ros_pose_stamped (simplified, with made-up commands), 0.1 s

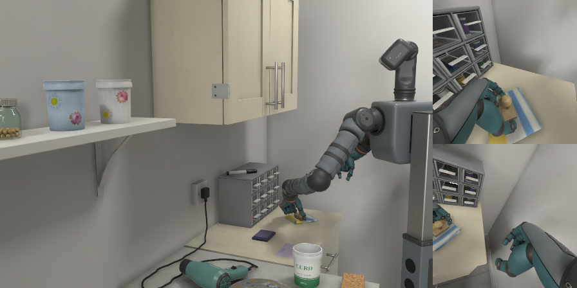R 380 26 173, -3 17 -98, 99 17 0, 20, tips 15 23 124, 15 71 126, 6 43 75, -10 40 66, -21 39 60. L 369 252 22, 2 -50 -86, -100 -4 0, 38, tips 15 -10 124, 15 -83 125, 6 -43 70, -10 -41 60, -22 -40 55. Camera -1285 1165 621, 94 -30 -15, -31 -95 -1
right_pose: {position: {x: 0.3796, y: 0.0258, z: 0.1732}, orientation: {x: -0.642, y: -0.761, z: -0.057, w: 0.068}}
right_gripper: {position: 0.0196}
right_thumb: {thumb_x: 0.0151, thumb_y: 0.0228, thumb_z: 0.1242}
right_index: {index_x: 0.0149, index_y: 0.0713, index_z: 0.1256}
right_middle: {middle_x: 0.0063, middle_y: 0.0434, middle_z: 0.0746}
right_ring: {ring_x: -0.0102, ring_y: 0.0402, ring_z: 0.0663}
right_little: {little_x: -0.0214, little_y: 0.0387, little_z: 0.0599}
left_pose: {position: {x: 0.3690, y: 0.2518, z: 0.0222}, orientation: {x: 0.695, y: -0.670, z: 0.186, w: 0.181}}
left_gripper: {position: 0.0378}
left_thumb: {thumb_x: 0.0147, thumb_y: -0.0103, thumb_z: 0.1243}
left_index: {index_x: 0.0148, index_y: -0.0833, index_z: 0.1252}
left_middle: {middle_x: 0.0063, middle_y: -0.0428, middle_z: 0.0696}
left_ring: {ring_x: -0.0099, ring_y: -0.0414, ring_z: 0.0601}
left_little: {little_x: -0.0215, little_y: -0.0396, little_z: 0.0547}

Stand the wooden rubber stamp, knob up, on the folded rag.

right_pose: {position: {x: 0.3796, y: 0.0257, z: 0.1732}, orientation: {x: -0.642, y: -0.761, z: -0.057, w: 0.068}}
right_gripper: {position: 0.0195}
right_thumb: {thumb_x: 0.0153, thumb_y: 0.0226, thumb_z: 0.1242}
right_index: {index_x: 0.0147, index_y: 0.0711, index_z: 0.1248}
right_middle: {middle_x: 0.0063, middle_y: 0.0435, middle_z: 0.0748}
right_ring: {ring_x: -0.0102, ring_y: 0.0402, ring_z: 0.0664}
right_little: {little_x: -0.0211, little_y: 0.0393, little_z: 0.0592}
left_pose: {position: {x: 0.3685, y: 0.2526, z: 0.0236}, orientation: {x: 0.695, y: -0.670, z: 0.187, w: 0.181}}
left_gripper: {position: 0.0380}
left_thumb: {thumb_x: 0.0147, thumb_y: -0.0102, thumb_z: 0.1243}
left_index: {index_x: 0.0148, index_y: -0.0838, index_z: 0.1253}
left_middle: {middle_x: 0.0063, middle_y: -0.0433, middle_z: 0.0733}
left_ring: {ring_x: -0.0099, ring_y: -0.0404, ring_z: 0.0651}
left_little: {little_x: -0.0205, little_y: -0.0386, little_z: 0.0577}
